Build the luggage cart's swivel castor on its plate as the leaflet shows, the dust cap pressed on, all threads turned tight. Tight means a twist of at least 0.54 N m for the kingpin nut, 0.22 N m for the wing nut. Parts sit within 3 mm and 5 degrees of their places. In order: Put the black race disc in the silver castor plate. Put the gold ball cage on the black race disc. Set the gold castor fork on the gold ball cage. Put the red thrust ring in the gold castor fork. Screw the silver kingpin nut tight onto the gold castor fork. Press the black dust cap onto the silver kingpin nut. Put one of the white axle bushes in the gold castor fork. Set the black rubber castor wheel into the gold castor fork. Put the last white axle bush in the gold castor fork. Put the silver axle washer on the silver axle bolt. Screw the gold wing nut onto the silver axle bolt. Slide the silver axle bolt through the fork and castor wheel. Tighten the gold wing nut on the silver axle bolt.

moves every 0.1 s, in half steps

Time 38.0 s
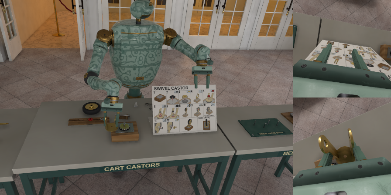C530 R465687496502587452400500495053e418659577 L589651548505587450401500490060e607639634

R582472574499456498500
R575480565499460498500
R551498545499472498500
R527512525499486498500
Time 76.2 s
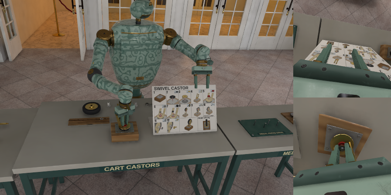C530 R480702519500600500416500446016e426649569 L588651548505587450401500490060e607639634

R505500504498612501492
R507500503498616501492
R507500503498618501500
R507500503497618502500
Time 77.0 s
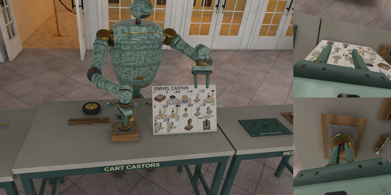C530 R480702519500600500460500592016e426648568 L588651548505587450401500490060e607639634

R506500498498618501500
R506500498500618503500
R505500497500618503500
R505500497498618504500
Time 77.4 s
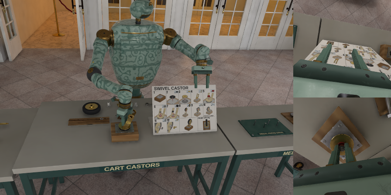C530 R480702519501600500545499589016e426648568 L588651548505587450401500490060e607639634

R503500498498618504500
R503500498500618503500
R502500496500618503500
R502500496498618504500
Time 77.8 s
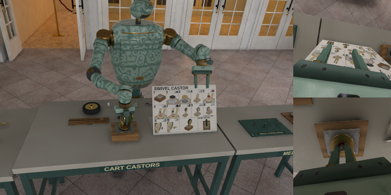C530 R480702519501600500597499523016e425647568 L588651548505587450401500490060e607639634

R500500497498620504500e504502499
R502500499500620503500
R500500500501618504500
R500500500501618504500
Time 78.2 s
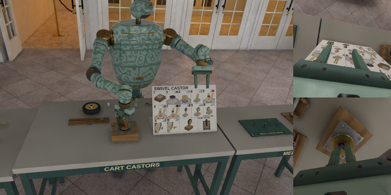C530 R480702519501600500580499440016e425648568 L588651548505587450401500490060e607639634

R500500500501618504500
R501500502500610503510
R501500502501564502506
R500500500501508502500
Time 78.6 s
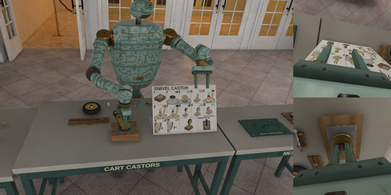C530 R480702519501600500533500406016e425647568 L589651548505587450401500490060e607639634

R500500500503450500500
R500500500503408498500
R500500497503392498500
R500502497502388499500
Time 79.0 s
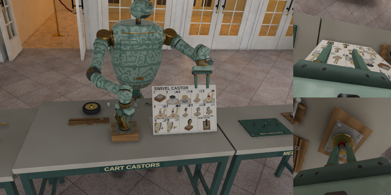C530 R480702519500600500579500439021e425647568 L589651548505587450401500490060e607639634

R502502499502388499500
R502502499502388499500
R503502498503388498500
R504502499503388498500
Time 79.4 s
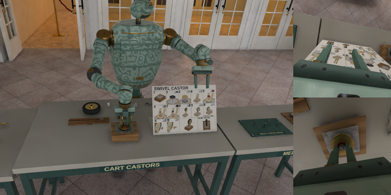C530 R480702519500600501598500519020e426647568 L588651548505587450401500490060e607639634

R504502499500388497500
R504502499500388497500
R506502501502388499500
R504502502502388499500
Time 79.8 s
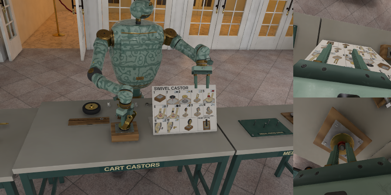C530 R480702519500600500541500591020e427648568 L588651548505587450401500490060e607639634

R504502502503388498500
R504502502503388498500
R504502502502388496500
R504502502502388496500
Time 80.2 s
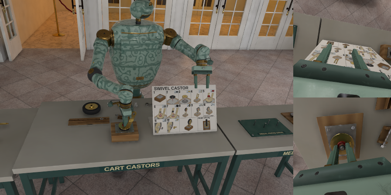C530 R481702519500600500458500591021e427648568 L588651548505587450401500490060e607639634

R501500502502388499500
R501500502502386499500
R501500502502386496500
R501500502502388496500
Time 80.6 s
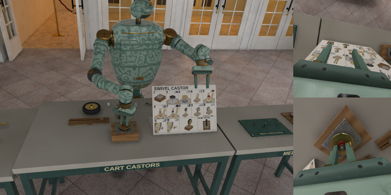C530 R480702519500600500404500528021e426649569 L588651548505587450401500490060e607639634

R501500502503388498500
R501500502503388498500
R503500500503388498500
R501500502502396496500
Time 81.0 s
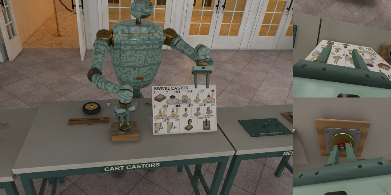C530 R480702519500600500416500446021e426649569 L588651548505587450401500490060e607639634

R503502500500436497500
R504502502502478499500
hold
hold
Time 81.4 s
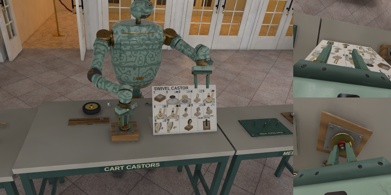C530 R480702519500600500427500431021e426650569 L588651548505587450401500490060e607639634

R504502502502494499490
R504502502500496500490
R507502503500540500491
R507502503500590500491
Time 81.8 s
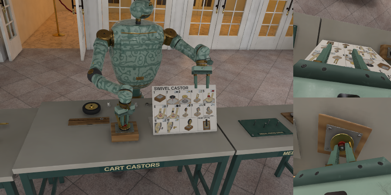C530 R480702519500600500416500446018e426649569 L588651548505587450401500490060e607639634

R507502503498612501491
R507502503498616501500
R507502500498618501500
R507502500498618504500
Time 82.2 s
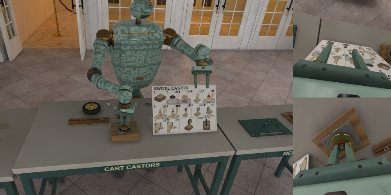C530 R480702519501600501405501530018e426649569 L588651548505587450401500490060e607639634

R507502500498618504500
R506502498498618504500
R506502498498618504500
R506502498500610503500
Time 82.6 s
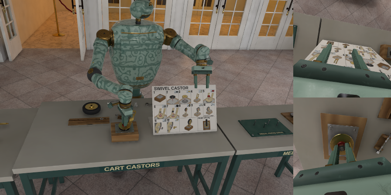C530 R480702519500600500461500592018e426649568 L588651548505587450401500490060e607639634

R506502498500568503500
R506502498500526500500
hold
hold
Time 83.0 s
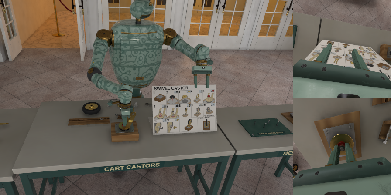C530 R480702519501600500480500598018e426648568 L588651548505587450401500490060e607639634

R506502498500524500500
R506502498500548503500
R505502497500558503500
R503502498500558503500
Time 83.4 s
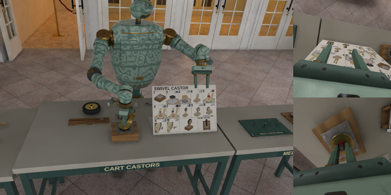C530 R480702519501600500512500599018e426648568 L588651548505587450401500490060e607639634

R503502498500558503500
R503500498500558503500
R503500498500558503500
R503500498500558503500
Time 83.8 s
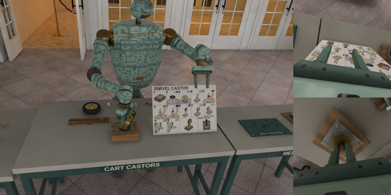C530 R480702519501600500551499586018e426648568 L588651548505587450401500490060e607639634

R503500498500558503500
R503500498500558503500
R503500498500558503500
R502500499500558503500
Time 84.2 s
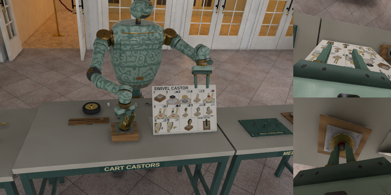C530 R480702519501600500581499558018e426648568 L588651548505587450401500490060e607639634

R502500499500558503500
R502500499501560504500
R502500499501560504500
R502500499500556503500
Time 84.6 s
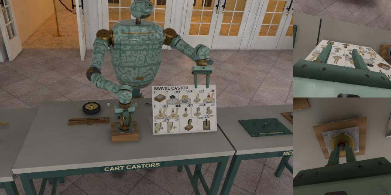C530 R480702519501600500598499520018e425647568 L588651548505587450401500490060e607639634

R502500499501542502500
R502500499501528502500
R502500499502524503500
R502500499502522503500
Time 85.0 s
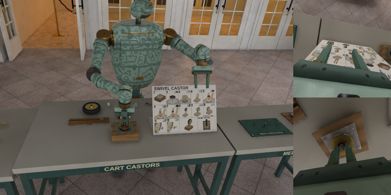C530 R480702519501600500600499500018e425647568 L588651548505587450401500490060e607639634

R502500499501522502500
R502500499501522502500
R502500499501522502500
R502500499501522502500
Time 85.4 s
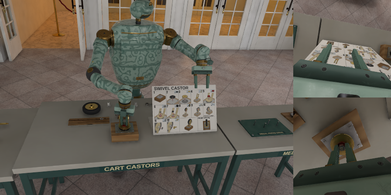C530 R480702519501600499599499486018e425647568 L588651548505587450401500490060e607639634

R502500499501522502500
R502500499501522502500e508504501
R500500500501522502500
R500500500501524502500
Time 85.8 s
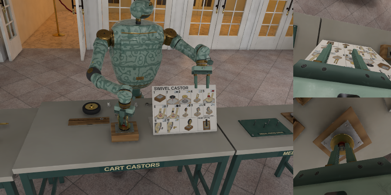C530 R480702519501600499596499472018e425648568 L589651548505587450401500490060e607639634

R500500500501536502500
R500500500501546502500
R500500500502534503500
hold
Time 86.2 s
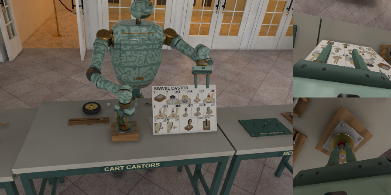C530 R480702519501600499587499451018e425648568 L589651548505587450401500490060e607639634

hold
R500500500500500500500
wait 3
R500500500500500500500
hold
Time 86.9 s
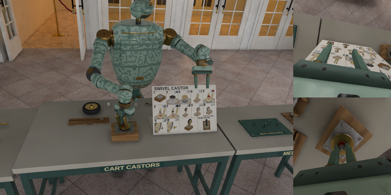C530 R480702519501600499587499452018e425648568 L589651548505587450401500490060e607639634

hold
hold
R500500500500500500510
R500500500503496500504
R502502499506488501500
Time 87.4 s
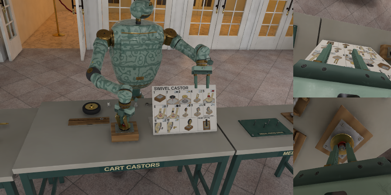C530 R480702519501600499588499452022e425648568 L588651548505587450401500490060e607639634

R503502500503462500500
R503502500502434499500
R502502499502420499500
R503502500502418499500
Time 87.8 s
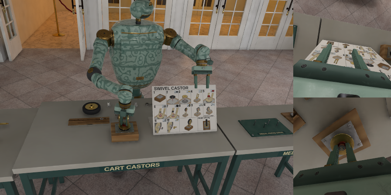C530 R480702519500600500600500494021e426648568 L588651548505587450401500490060e607639634

R503502500502418499500
R503502500502424499500
R503502500502454499500
R502502499502484499500
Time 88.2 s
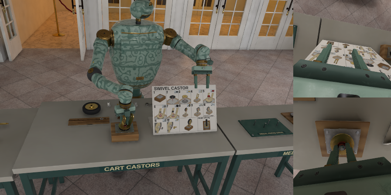C530 R480702519500600500591500541021e426648568 L588651548505587450401500490060e607639634

hold
hold
R503502500500494500490
R503502500500492500490
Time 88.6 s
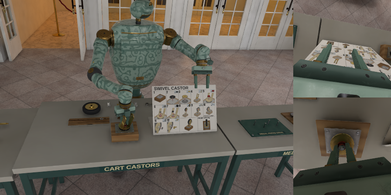C530 R480702519500600501589500546018e426648568 L588651548505587450401500490060e607639634

R502502499500514500491
R500502500498538501491
R500502500498550501491
R500502500500554500500
